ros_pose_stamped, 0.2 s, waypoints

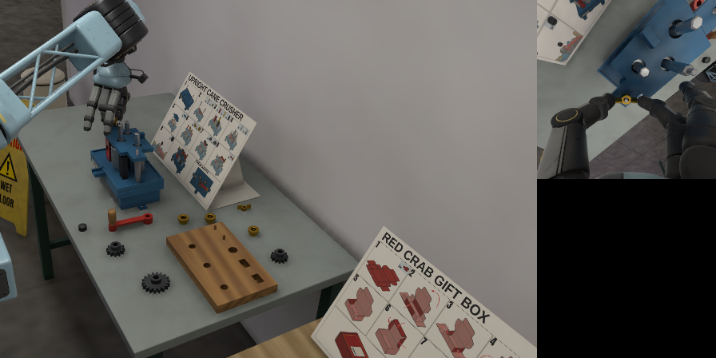R 609 649 195, -7 -6 -100, -74 -66 10, 36, tips 0 -31 175, 30 95 176, 0 29 177, -30 99 175. Base. Camera 86 -879 973, 51 69 -52, 83 -54 10
pose: {position: {x: 0.6090, y: 0.6486, z: 0.1952}, orientation: {x: 0.911, y: -0.409, z: -0.020, w: 0.044}}
gripper: {position: 0.0361}
thumb: {thumb_x: 0.0000, thumb_y: -0.0307, thumb_z: 0.1751}
index: {index_x: 0.0303, index_y: 0.0945, index_z: 0.1761}
middle: {middle_x: 0.0000, middle_y: 0.0288, middle_z: 0.1773}
ring: {ring_x: -0.0303, ring_y: 0.0994, ring_z: 0.1750}
base: {forward: 0.0000, left: 0.0000, turn_left: 0.000}

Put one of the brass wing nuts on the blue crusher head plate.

pose: {position: {x: 0.6091, y: 0.6490, z: 0.1938}, orientation: {x: 0.911, y: -0.409, z: -0.020, w: 0.044}}
gripper: {position: 0.0215}
thumb: {thumb_x: 0.0000, thumb_y: -0.0167, thumb_z: 0.1712}
index: {index_x: 0.0303, index_y: 0.0944, index_z: 0.1761}
middle: {middle_x: 0.0000, middle_y: 0.0077, middle_z: 0.1704}
ring: {ring_x: -0.0303, ring_y: 0.0993, ring_z: 0.1750}
base: {forward: 0.0001, left: 0.0000, turn_left: 0.000}
